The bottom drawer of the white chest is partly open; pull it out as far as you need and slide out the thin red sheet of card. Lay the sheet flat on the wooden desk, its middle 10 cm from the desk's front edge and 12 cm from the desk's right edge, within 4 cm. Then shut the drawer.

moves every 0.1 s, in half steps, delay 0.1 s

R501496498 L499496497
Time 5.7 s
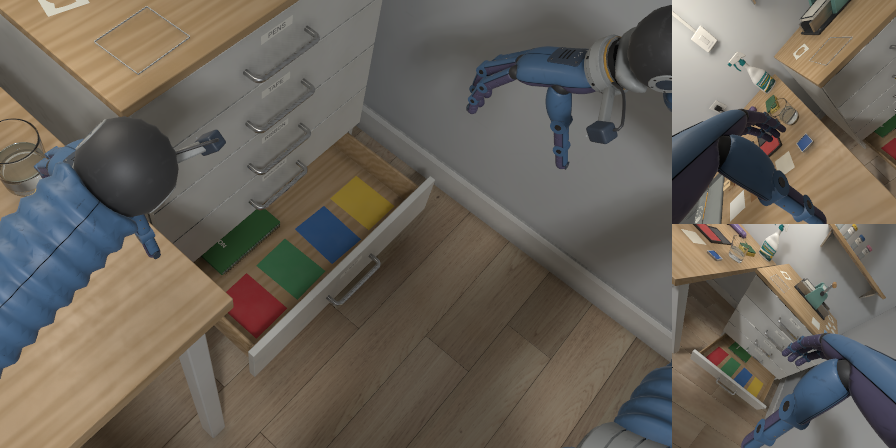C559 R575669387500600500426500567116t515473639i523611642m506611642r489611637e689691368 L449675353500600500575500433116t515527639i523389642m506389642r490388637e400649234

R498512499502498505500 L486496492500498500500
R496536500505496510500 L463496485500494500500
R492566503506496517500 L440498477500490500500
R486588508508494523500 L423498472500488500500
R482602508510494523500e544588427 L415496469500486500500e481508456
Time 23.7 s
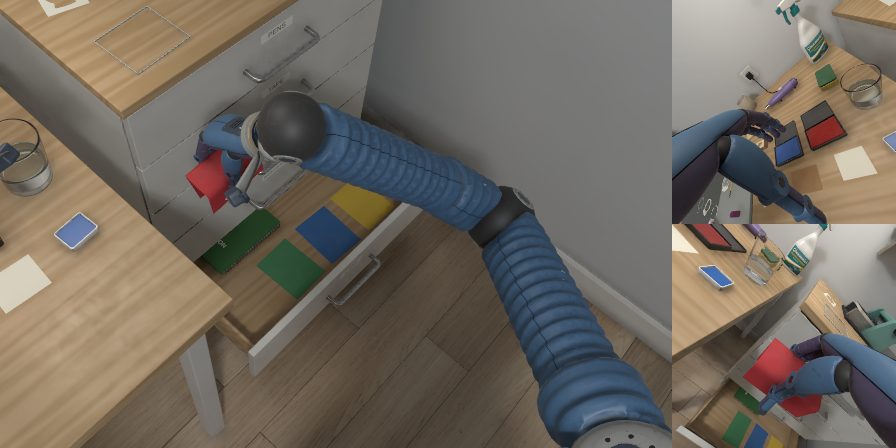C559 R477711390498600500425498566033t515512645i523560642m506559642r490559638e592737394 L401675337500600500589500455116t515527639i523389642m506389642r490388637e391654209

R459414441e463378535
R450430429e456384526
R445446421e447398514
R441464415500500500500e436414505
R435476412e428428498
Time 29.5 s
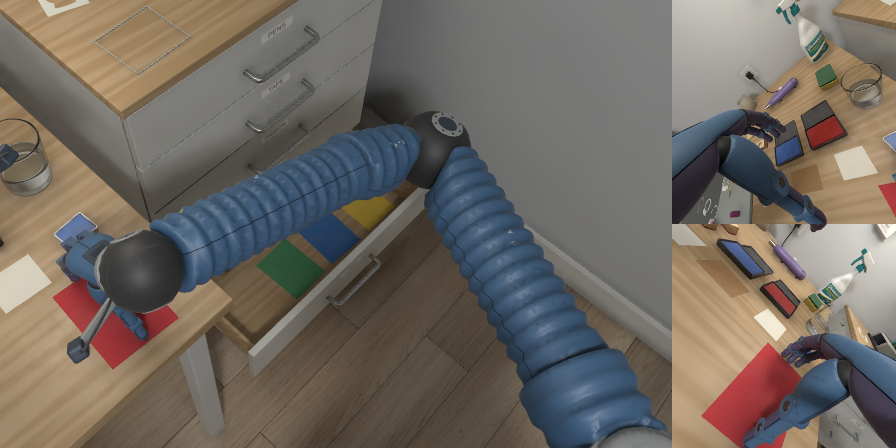C559 R442713341500600500425500567116t515476640i523609643m506607643r489609638e554695398 L401675337500600500589500455116t515527639i523389642m506389642r490388637e391654209

R542430525498498499500e539472515
R568444541498496499500m500501499e572480524
R586466555498496499500e596494525
R595492559500496500500e615510526 L502498501
R596506557502496501500
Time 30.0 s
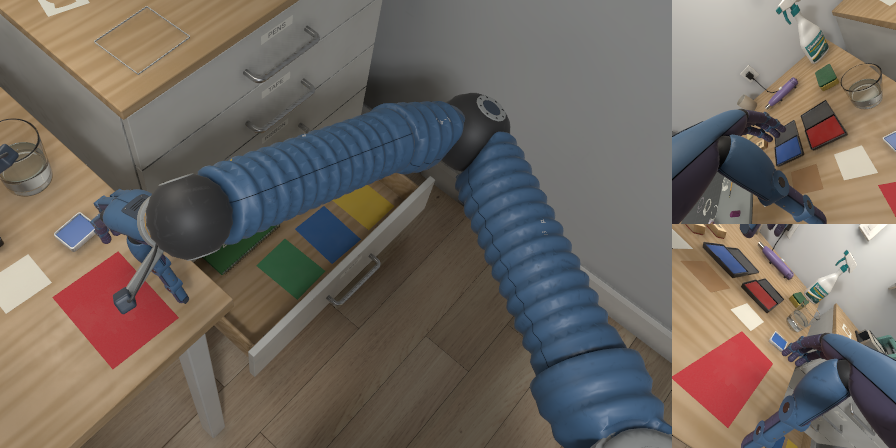C559 R454701349500600499424501565116t515473639i523611643m506611642r489611638e568689402 L401675336500600500589500455116t515527639i523389642m506389642r490388637e391654209

R595530554502496501500
R588542549503496503500
R582558543504498506500
R576570536506498507500e627532494 L501496496
R567582533508498507500e621530487
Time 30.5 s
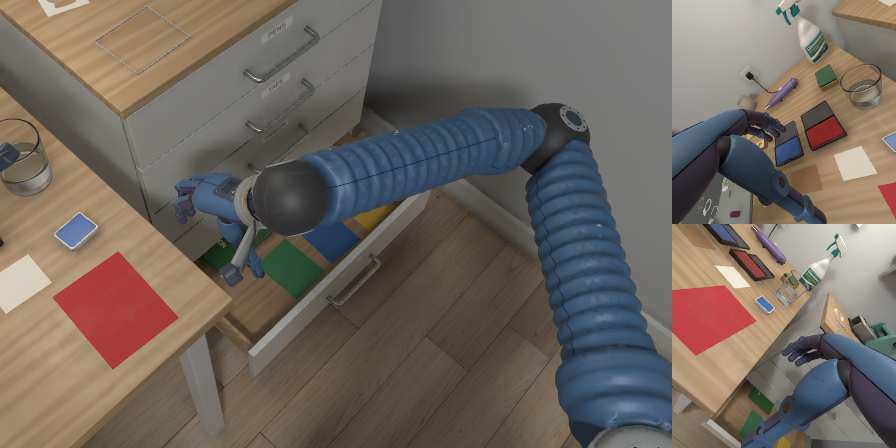C559 R480712364496600502422496562116t515473639i523611643m506611642r489611638e601695405 L401675337500600500589500455116t515527639i523389642m506389642r490388637e391654209

R560588528509500510500e612532482
R554596521509500510500e601536477
R549600517509500510500e591532476
R542600514510502513500 L499496497
R539602511510502513500
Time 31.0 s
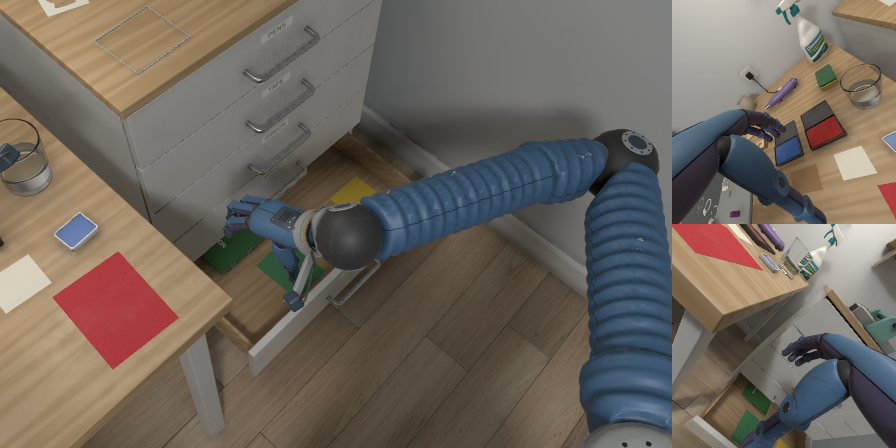C559 R494737372488599510423484561116t515473639i523611643m506611642r489611638e630703400 L401675337500600500589500455116t515527639i523389642m506389642r490388637e391654209

R537606510510502513500
R536606508510502513500
R535606505512502513500e549526474
R531608503512500513500e541524477
R531608503512500513500e534526479
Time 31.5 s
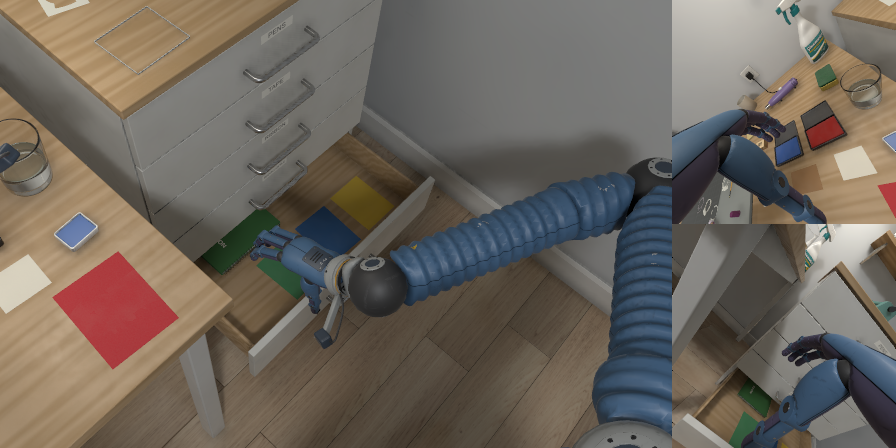C559 R502762374478596519426471560116t515473639i523611643m506611642r489611638e648710393 L401675337500600500589500455116t515527639i523389642m506389642r490388637e391654209

R531610503510502513500
R531606503512502513500
R533606502512502513500
R534606500512502513500
R534608500512502513500e507544481
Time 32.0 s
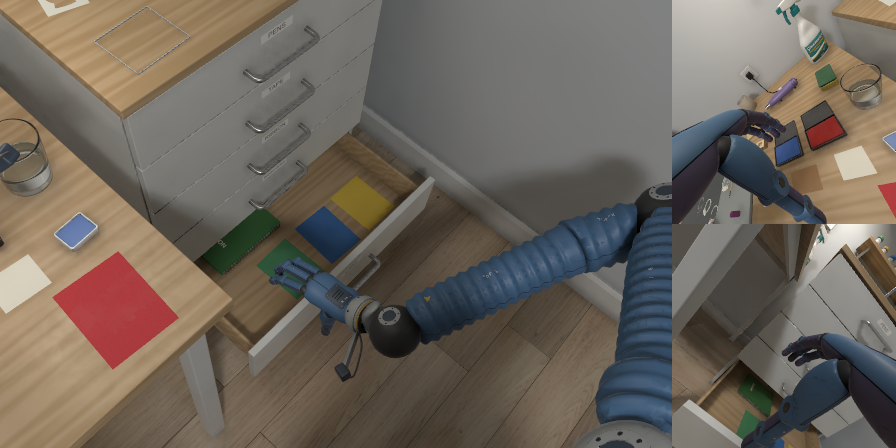C559 R510794376466589529431455557116t515473639i523611643m506611642r489611638e656718387 L401675337500600500589500455116t515527639i523389642m506389642r490388637e391654209

R535608499512502513500e503546482
R537606499511502515500e501550481
R537606499511502515500e500554478
R539606500512502513500e496556477
R539602498512502513500e494556476
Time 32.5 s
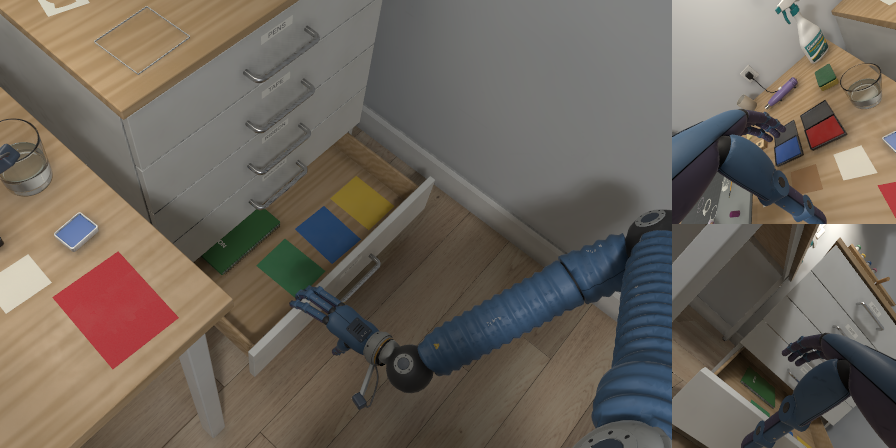C559 R518820377456582538438442554116t515473639i523611643m506611642r489611638e658730382 L401675337500600500589500455116t515527639i523389642m506389642r490388637e391654209

R544604498510502513500e492560476
R544606498511500511500e489562472
R542604502511502511500e486564471
R542602503510502513500e481564471
R538604508511500511500e473570470
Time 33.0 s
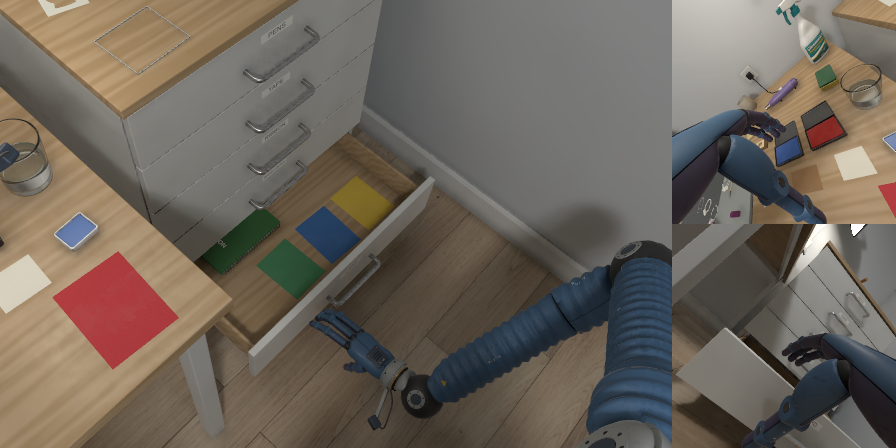C559 R530850377447571547447430548116t515473639i523611643m506611642r489611638e656745375 L401674337500600500589500455116t515527639i523389642m506389642r490388637e391654209

R517596524510500508500e463568473
R491580539508502507500e453564477
R465546546e452546490
R451516549e459526501
R452496546e467512507
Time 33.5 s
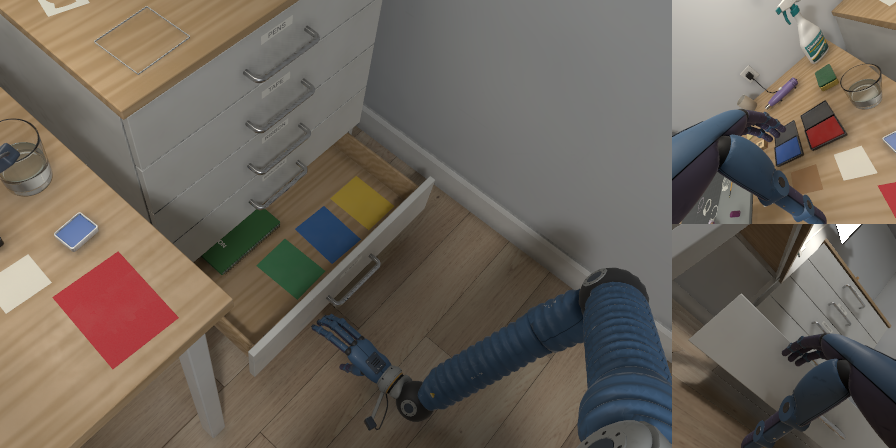C559 R529870386443564551452423543116t515473639i523611643m506611642r489611638e647760369 L401675337500600500589500455116t515527639i523389642m506389642r490388637e391654209

R458494537500500500500e472510506
R458496535e470510505
R449496547e463512507
R436496559e452512507
R428498564i500503499e445516509
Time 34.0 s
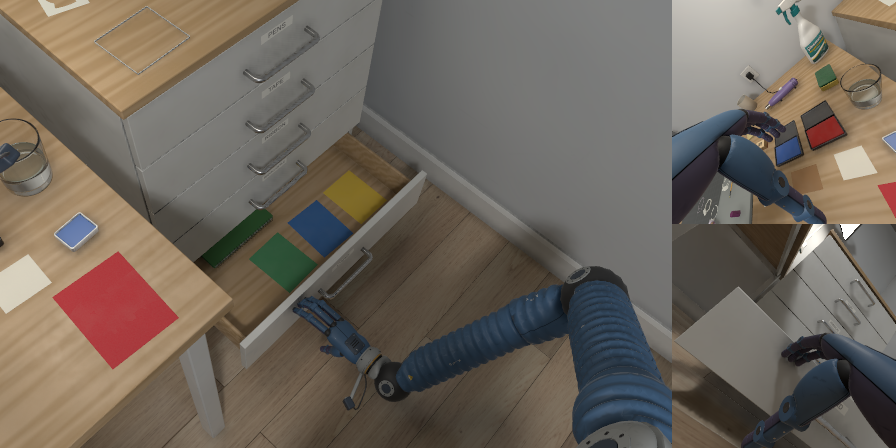C559 R517870397442563551453422542116t515473639i523608643m506611642r489611638e640762371 L401675337500600500589500455116t515527639i523389642m506389642r490388637e391654209

R424496567i500503499e443516510 L501496498
R424496567i500504499e439516508
R424494567e437514508
R424494567e433512506
R424496567i501504499e429514505
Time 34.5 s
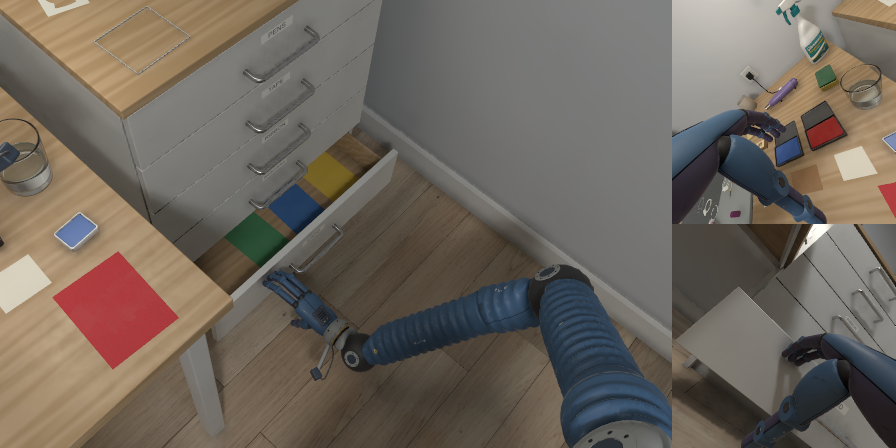C559 R498870413442563551453422542116t515473639i523609642m506610642r489611638e626765373 L401674337500600500589500455116t515527639i523389642m506389642r490388637e391654209

R426494568i501504499e428514504
R430496563e428512502
R435494556i500505499e431510501
R450494545
R464494531
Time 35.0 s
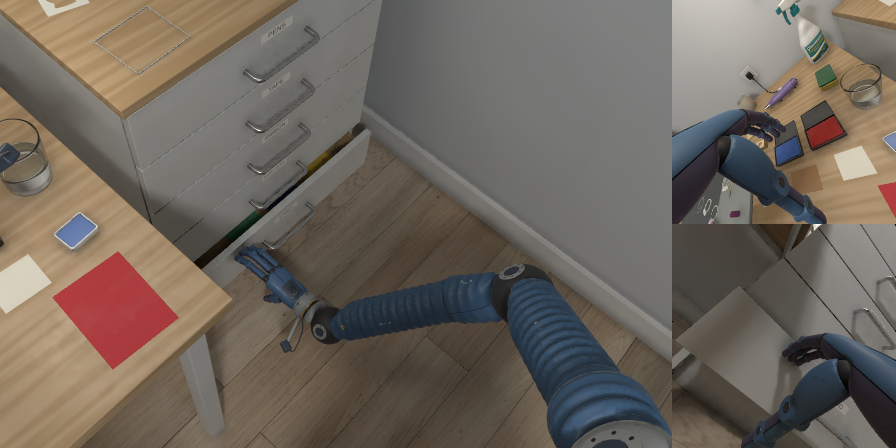C559 R481870428442563551453423542116t515473639i523610642m506611642r489611638e610768374 L401675337500600500589500455116t515527639i523389642m506389642r490388637e391654209

R476494523i501505499
R477494521
R477496521i501506499
R478494517
R487494510
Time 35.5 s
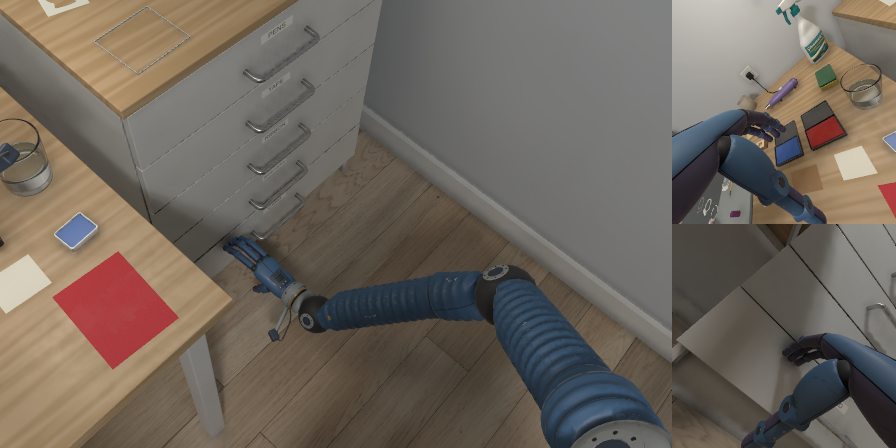C559 R475870434442564551453423543116t515473639i523612642m506611642r489611638e602769374 L401675337500600500589500455116t515527639i523389642m506389642r490388637e391654209

hold
Ri500506499
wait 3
Ri501507498
R496496505
R511492489
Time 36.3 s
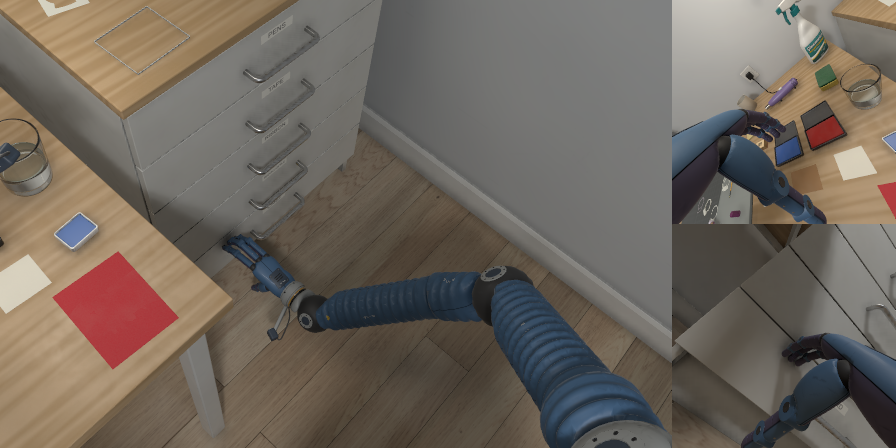C559 R475870434442563552453422542116t515473639i523610642m506611642r489611638e601770373 L401675337500600500589500455116t515527639i523389642m506389642r490388637e391654209

R530486473i501507498
R551476453i500501500e560484511
R562466445i499496501e574476514
R562452445i499495501e577470513
R556442451e575466512 L499496497
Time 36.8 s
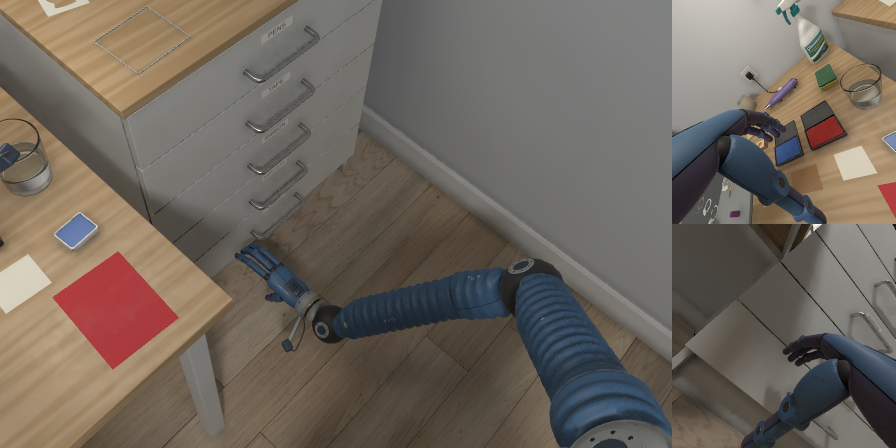C559 R486865425443564551452423543116t515473639i523614641m506611642r489611638e613766376 L401675337500600500589500455116t515527639i523389642m506389642r490388637e391654209

R546444460e561468509
R534456468e543476506
R518472481
R507488492
hold
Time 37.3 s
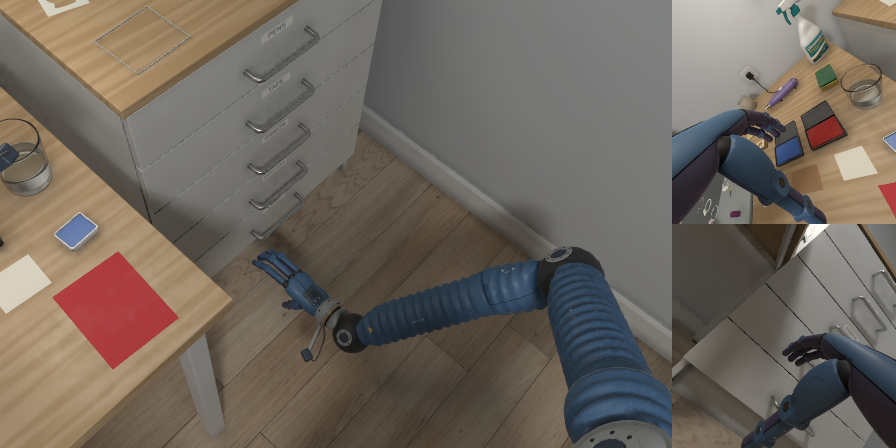C559 R495855417443564551452423543116t515473639i523612642m506611642r489611638e628758378 L401675337500600500589500455116t515527639i523389642m506389642r490388637e391654209

hold
hold
L501496496
hold
R498494499
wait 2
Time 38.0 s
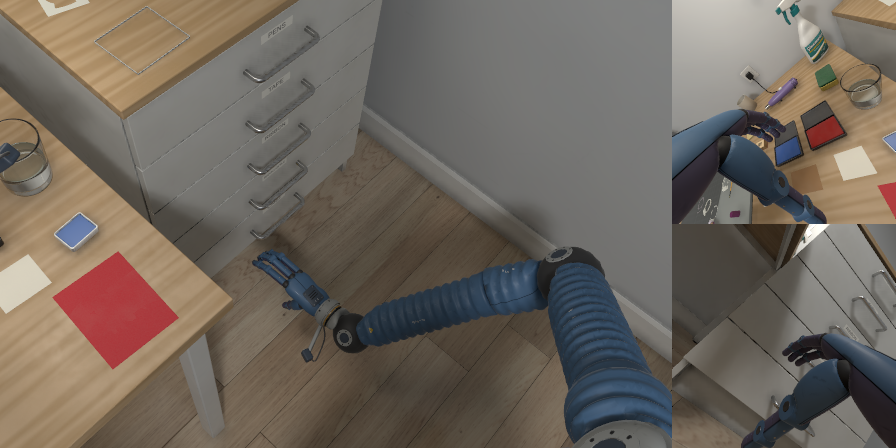C559 R494855417443564551452423543116t515473639i523612642m506611642r489611638e628758378 L401675337500600500589500455116t515527639i523389642m506389642r490388637e391654209

hold
hold
hold
hold
hold
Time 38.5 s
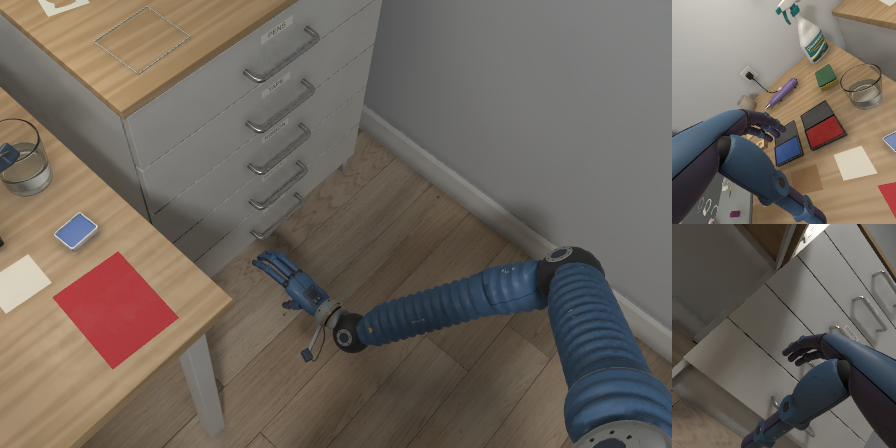C559 R494855417443564551452423543116t515473639i523612642m506611642r489611638e628758378 L401675337500600500589500455116t515527639i523389642m506389642r490388637e391654209

hold
hold
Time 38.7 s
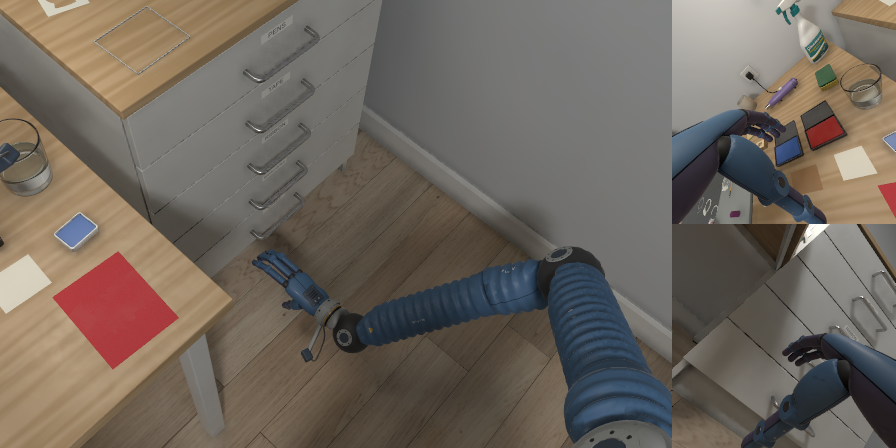C559 R494855417443564551452423543116t515473639i523612642m506611642r489611638e628758378 L401675337500600500589500455116t515527639i523389642m506389642r490388637e391654209

hold
hold
hold
hold
hold
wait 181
done
